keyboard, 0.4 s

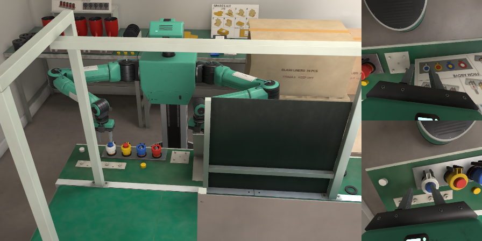R -430 1193 1578, 0 100 -1, 100 0 -9, 48. L 80 1179 1547, 0 100 0, 94 0 -34, 40. Base. Camera 1293, -1 56 83, 100 2 0

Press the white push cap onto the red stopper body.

R> a90 f1 w17
